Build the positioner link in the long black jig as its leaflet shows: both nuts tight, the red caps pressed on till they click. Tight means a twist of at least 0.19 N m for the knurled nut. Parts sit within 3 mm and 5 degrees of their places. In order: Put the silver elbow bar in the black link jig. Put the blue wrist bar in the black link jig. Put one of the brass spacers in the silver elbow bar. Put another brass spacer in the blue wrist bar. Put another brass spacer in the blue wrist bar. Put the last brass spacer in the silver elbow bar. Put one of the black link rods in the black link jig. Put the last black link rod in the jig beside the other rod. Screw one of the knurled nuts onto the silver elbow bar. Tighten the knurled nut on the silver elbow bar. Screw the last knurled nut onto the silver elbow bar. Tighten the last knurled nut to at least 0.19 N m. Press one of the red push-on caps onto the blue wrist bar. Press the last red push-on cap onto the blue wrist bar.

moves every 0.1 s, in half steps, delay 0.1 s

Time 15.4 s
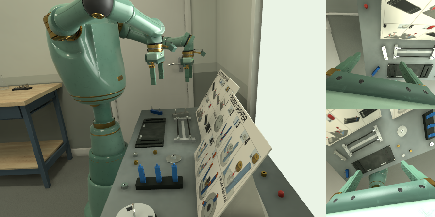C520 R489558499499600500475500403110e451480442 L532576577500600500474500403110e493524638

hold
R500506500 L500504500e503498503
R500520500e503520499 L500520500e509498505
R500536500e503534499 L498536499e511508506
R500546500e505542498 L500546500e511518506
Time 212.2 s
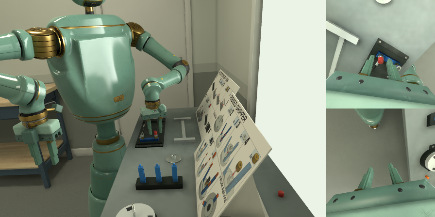C520 R407590396500600500600500491042e340510408 L481618490500600500403500474036e520555551

R499456502 L506476507
R500422500 L518458522
R500394500 L532444540
R501380503 L549446563
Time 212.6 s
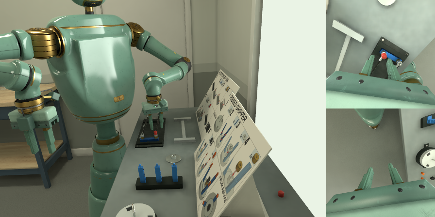C520 R407578396501600500600499491042e337508409 L484611493500600500403500474036e523551553

R501384503 L563454581
R499412502 L574462592
R499444502 L579470596
R500472500 L581474599
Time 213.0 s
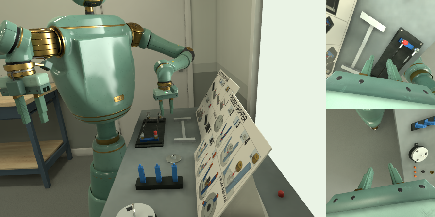C520 R407556396501600499600499491042e335506411 L499601511500600499403500474036e530541573

L580476600
L580476600
L581474599
L581474599
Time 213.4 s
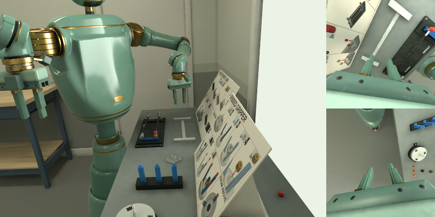C520 R407554396500600500600500491042e336506410 L517596533499600500403499475036e527528601

L579476596
L573480589
L564486580
L548492559
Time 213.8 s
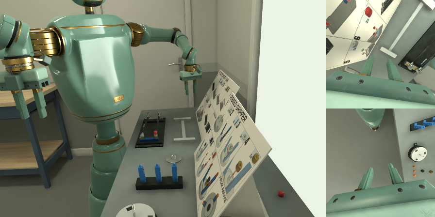C520 R407554396500600500600500491042e336506410 L533591553499600500403499474036e518514618

L529496537
L513498518
hold
hold
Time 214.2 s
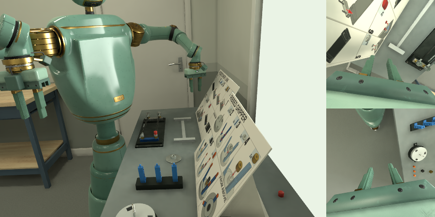C520 R407554396500600500600500491042e336506410 L539590560499600500403499474036e514510623

hold
B500499501
B500497506
B499495512
B499492519
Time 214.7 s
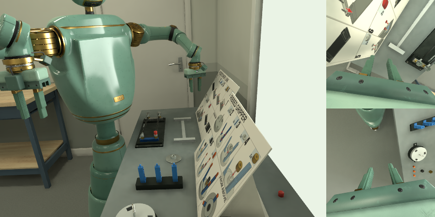C520 R407554396500600500600500492042e336506409 L539591560500600500404500474036e513510623

L500498500 B499488525
B498485531
B498483537
B498481543
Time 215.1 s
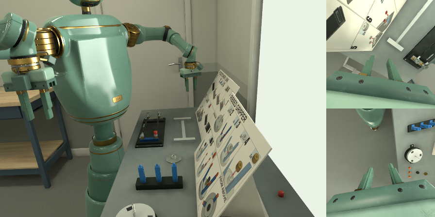C520 R414554392500600500600500499042e342506400 L532590566499600500406500467036e502510627

B497478549
B497475554
B497473559
B497471563
